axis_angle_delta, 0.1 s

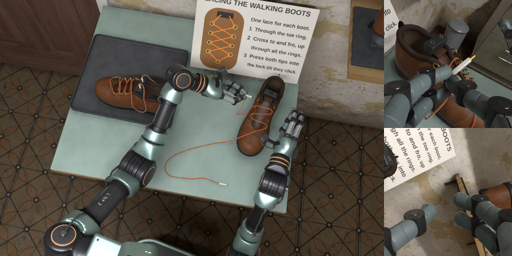R 686 -234 984, 100 1 0, 0 -26 97, 17, tips 0 -21 146, 12 13 147, -12 14 147. L 709 -56 948, 30 -81 -50, -83 -48 28, 0, tips 0 6 146, 12 -4 148, -12 -2 148. Base. Camera 103 -103 2144, 34 12 -93, 36 -93 1

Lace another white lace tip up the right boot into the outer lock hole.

right position: 0.0 0.0 0.0; gripper: 1.2; thumb: 0.0 0.3 -0.2; index: 0.0 -0.4 -0.2; middle: 0.0 -0.4 -0.2
left position: -0.5 2.6 0.0; rotation: -0.13 -0.02 0.99 1.7; gripper: 0.0; thumb: 0.0 -0.6 -0.2; index: 0.0 0.5 -0.2; middle: 0.0 0.5 -0.2
base: 0.4 -0.4 -1.6
